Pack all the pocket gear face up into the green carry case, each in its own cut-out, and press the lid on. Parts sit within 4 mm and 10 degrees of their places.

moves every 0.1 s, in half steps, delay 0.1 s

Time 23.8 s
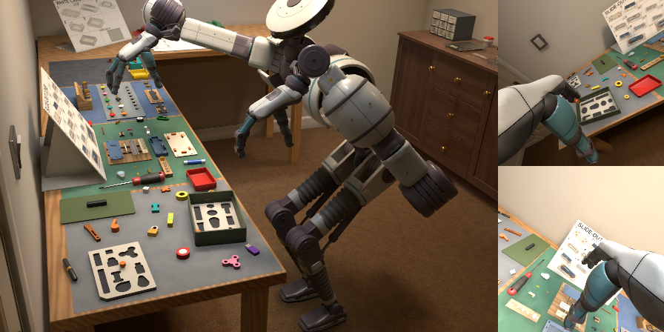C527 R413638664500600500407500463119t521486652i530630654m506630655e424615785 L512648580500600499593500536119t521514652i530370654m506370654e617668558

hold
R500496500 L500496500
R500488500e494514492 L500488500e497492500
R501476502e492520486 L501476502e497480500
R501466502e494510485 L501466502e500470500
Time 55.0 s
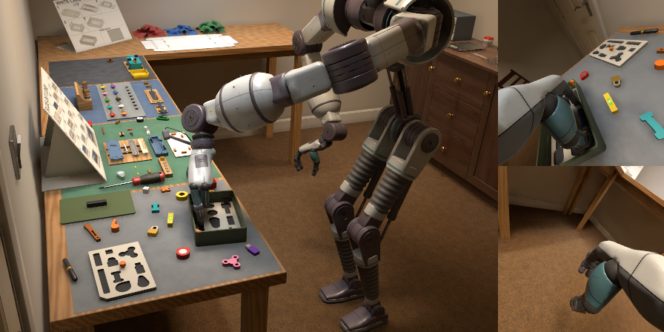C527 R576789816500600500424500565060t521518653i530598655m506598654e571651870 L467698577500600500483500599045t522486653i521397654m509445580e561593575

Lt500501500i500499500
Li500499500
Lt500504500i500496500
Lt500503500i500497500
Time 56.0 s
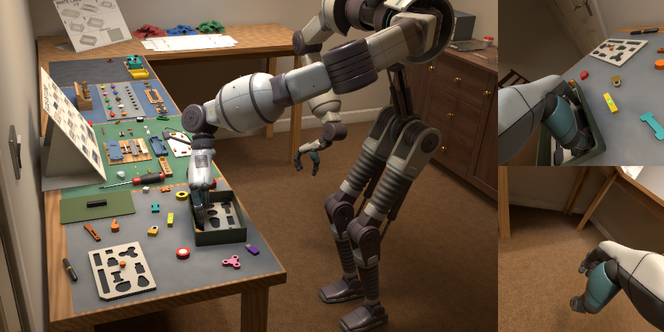C527 R576789816500600500424500565060t521518653i530598655m506598654e571651870 L467698577500600500483500599049t521489653i521393654m509445580e561593575

hold
hold
hold
Lt500503499
L500492500
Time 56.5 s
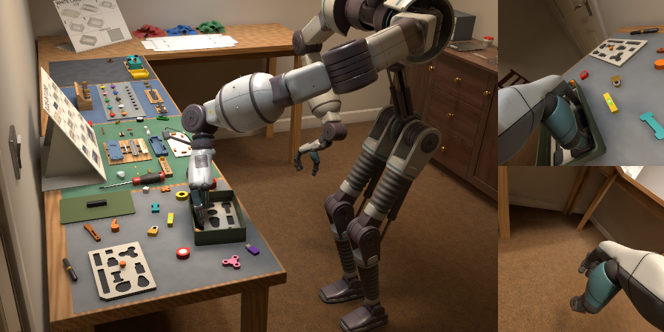C527 R576789816500600500424500565060t521518653i530598655m506598654e571651870 L467698577500600500483500599051t521491653i521393654m509445580e561593575

L500474500
L500458500m500501502e506474495
L500452500t500498501m500501506e506470495
L502456496t501498501m500501509e510474493
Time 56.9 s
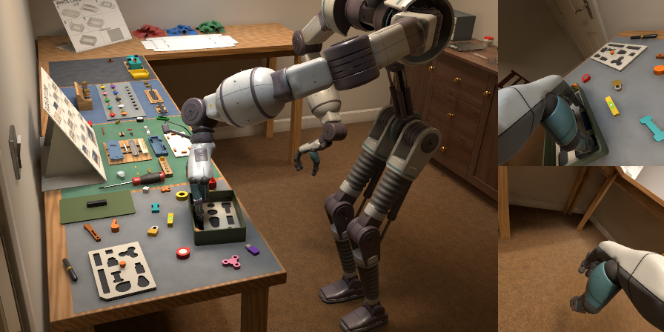C527 R576789816500600500424500565060t521518653i530598655m506598654e571651870 L467691577500600500483500599053t521493652i521393654m509446583e562588574

L503460488t501498501m500500508
L503468473t501495500i501505500m500499507
L504482462500498500500t500492500i501508500
L509498454t500490500i501511500
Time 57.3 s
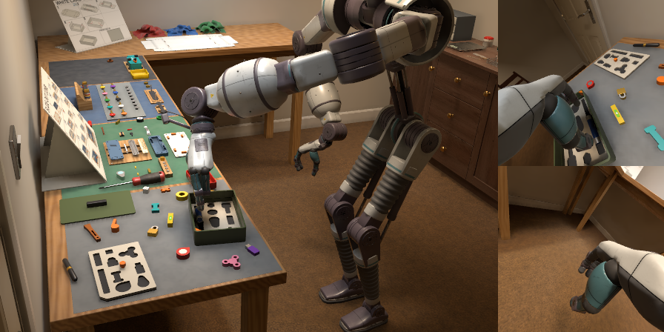C527 R576789816500600500424500565060t521518653i530598655m506598654e571651870 L468684573500600500483500598045t522487653i521398654m509446593e565585572

L509504451500498500500t499489500i500511500
L507504455t500490500i501511500e516496491
L504502465t500491500i501511501
L502500476t500491500i501510501
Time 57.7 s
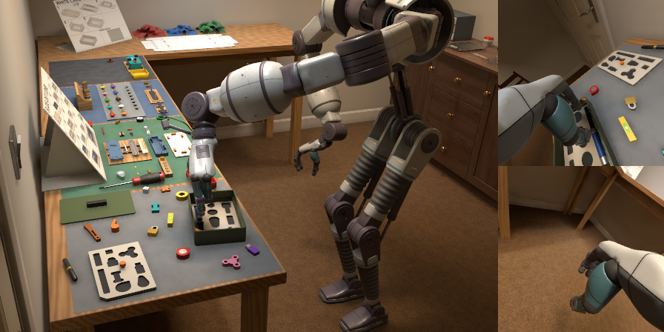C527 R576789816500600500424500565060t521518653i530598655m506598654e571651870 L469685563500600500482500598026t521475653i522411655m509445593e568585570

L502502489t500491500i501510500
L502502496t500490500i501511500
Lt500490500i501511500
Lt500490500i500505500
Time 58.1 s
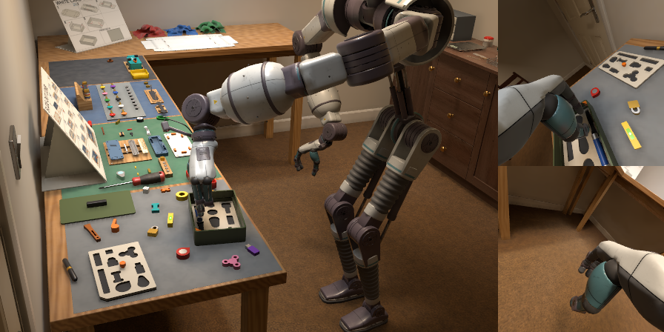C527 R576789816500600500424500565060t521518653i530598655m506598654e571651870 L470685562500600500482500598008t521463653i524425655m509445593e569586569

Lt500491500i500505500
Lt501498499i501505499m500500499
Lt500501500i500502500m500501500
Lt500498500
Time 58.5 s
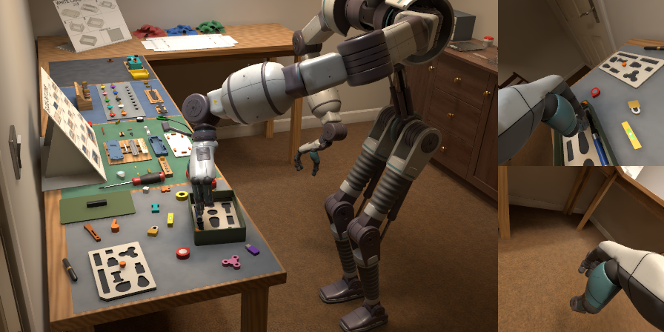C527 R576789816500600500424500565060t521518653i530598655m506598654e571651870 L470685562500600500482500598000t522457653i524430655m509445593e569586569

Lt500497499i500502499m500500499
Lt500499500i500499500m500499500
Lt499500500i500501500
Lt500497499i500503499m500500499
Lt500493498i501508498m500501496
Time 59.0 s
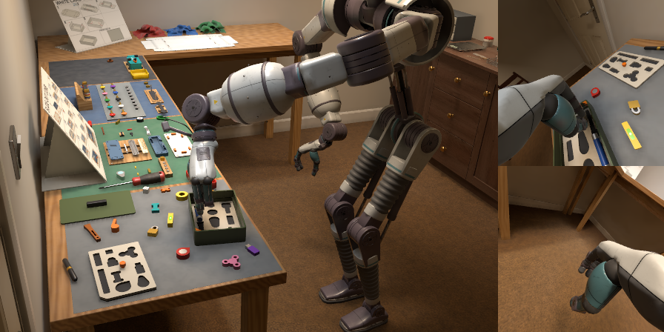C527 R576789816500600500424500565060t521518653i530598655m506598654e571651870 L470685562500600500482500598000t521455653i525431655m509445593e569586569

Lt500500501i500498500m500501500
L497512500m500500502
L494532499500502500500t500502501
L496550501
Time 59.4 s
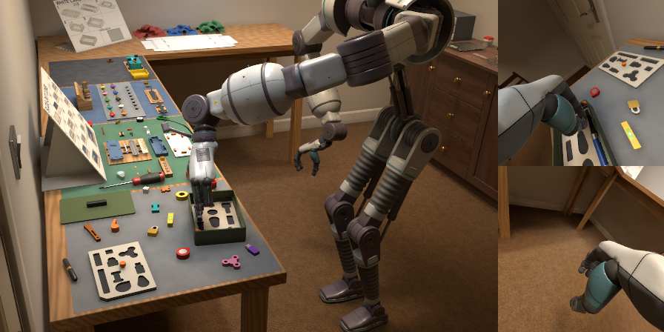C527 R576789816500600500424500565060t521518653i530598655m506598654e571651870 L469688562500600500482500598000t521455653i525430655m509446593e568588570

L497552502
L497538510e487514509
L498518514
L499502518
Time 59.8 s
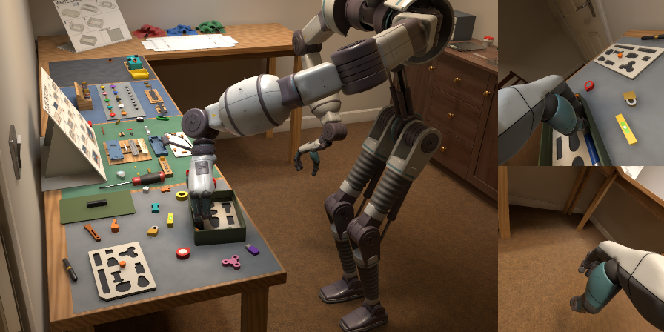C527 R576789816500600500424500565060t521518653i530598655m506598654e571651870 L468695563500600500483500598000t521454653i524429655m509446593e566591571

L501502519
L501500514
L500500507
hold
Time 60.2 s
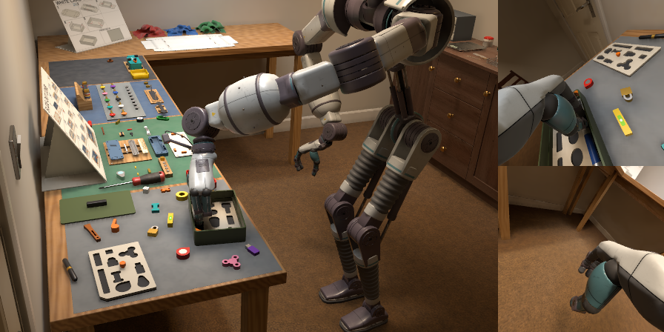C527 R576789816500600500424500565060t521518653i530598655m506598654e571651870 L469696566500600500482500598000t521454653i524429655m509446593e565591572

hold
L499500506
L500500510500502500500
L500500510
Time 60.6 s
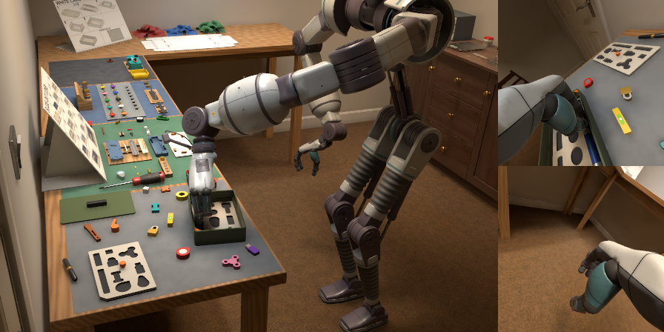C527 R576789816500600500424500565060t521518653i530598655m506598654e572651870 L468696567500600500483500599000t521454653i524429655m509446593e565591572

L499498506
L498498504
L498498504
L500488497
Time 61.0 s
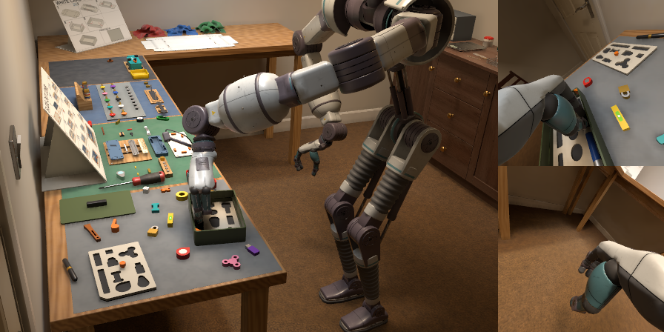C527 R576789816500600500424500565060t521518653i530598655m506598654e571651870 L468695568500600500483500599000t521454653i524429655m509446593e565591572

L501472492
L503456488
L503452490e511472492
L502460493e508474494
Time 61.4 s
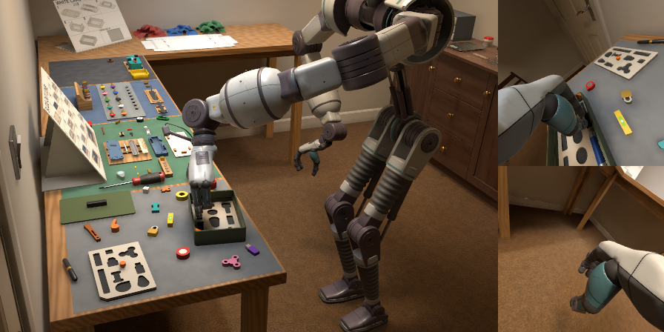C527 R576789816500600500424500565060t521518653i530598655m506598654e571651870 L469688566500600500483500599000t521454653i524429655m509446593e567587570

L500474497
L499488498
L499496498
hold
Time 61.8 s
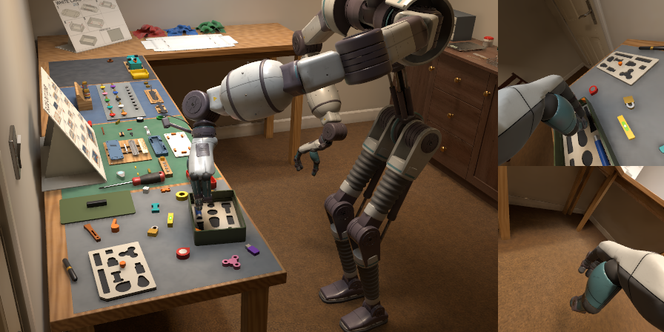C527 R576789816500600500424500565060t521518653i530598655m506598654e571652870 L469684566500600500483500599000t521454653i524429655m509446593e568585570

hold
hold
L485500516500508500500t500503500i499498500
L466500535500518500500t500506500i499494500
L445500557500530500500t500509500i499491500e469494522
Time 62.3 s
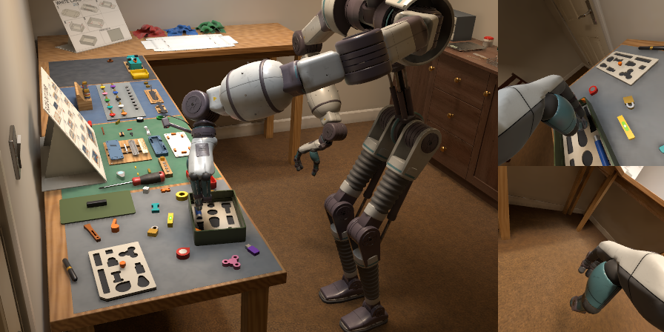C527 R576789816500600500424500565060t521518653i530598655m506598654e571652870 L467684568500600500487500599000t521456653i524428655m509446593e566585571

L432500570500538500500t500511500i499490500e460494530
L420498583500544500500t500510500i499490500e452496535
L413500591500548500500e450502539
L408500594500550500500e447504543
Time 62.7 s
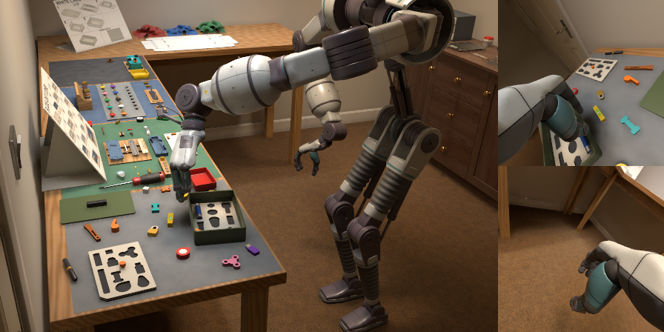C527 R576789816500600500424500565060t521518653i530598655m506598654e571652870 L452684583500600500515500599016t521468653i523416655m509445593e556585579

L408496594500552500500e449504545
L408502594500552500500e453504547
L408498594500552503500e453506547
L408496594500550503500e455506550
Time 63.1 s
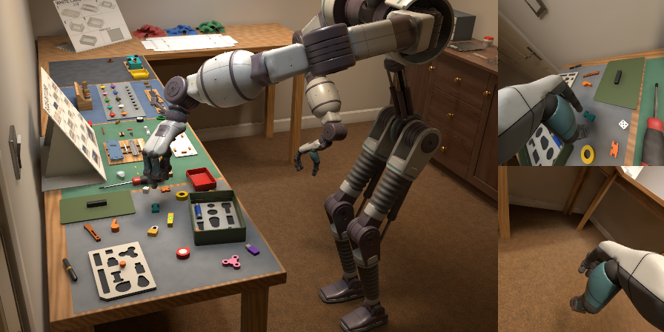C527 R576789816500600500424500565060t521518653i530598655m506598654e571651870 L433684603501600500550500587019t521469653i523414655m509445593e545586589

L410502593501550502500e455514553
L407496593501552502500e454516556
L411502592501550502500e455522560
L420506583501544502500e458526558
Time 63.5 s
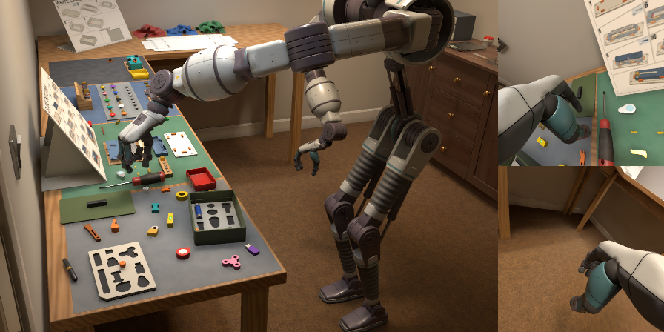C527 R576789816500600500424500565060t521518653i530598655m506598654e571652870 L414684622501600499577499563019t521469653i523414655m509445593e535589601

L430508571502534503500e464526556
L454520549501522502500
L468518528500512503500
L487516509
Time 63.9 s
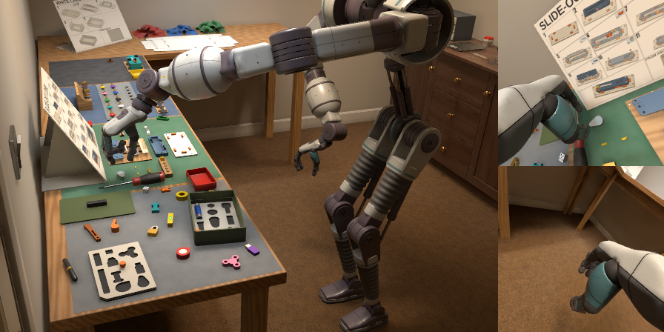C527 R576789816500600500424500565060t521518653i530598655m506598654e571651870 L402686635501600500589499545019t521469653i523414655m509446593e528594612

L496512505
hold
hold
hold
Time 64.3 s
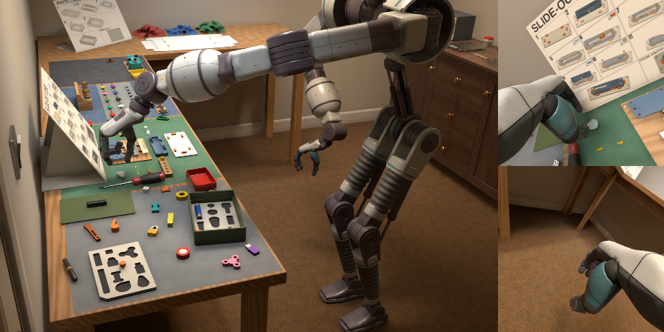C527 R576789816500600500424500565060t521518653i530598655m506598654e571651870 L401688636500600500590500544019t521469653i523414655m509446593e528595612

L500518510500498500500
L500536517
L500550517500498500500
L499546506e495524514
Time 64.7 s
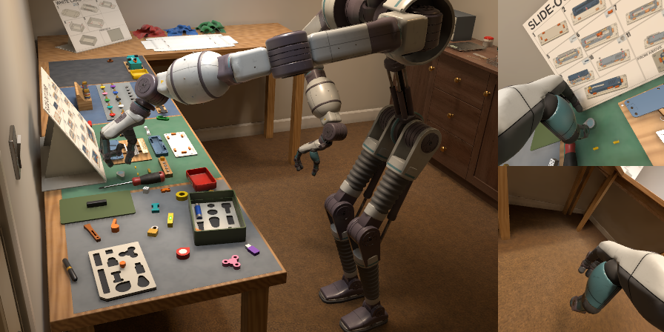C527 R576789816500600500424500565060t521518653i530598655m506598654e571651870 L401693639500600500589500545019t521469653i523414655m509446593e527599615

L498536501e495516511
L500524500
L500512500
L502504499
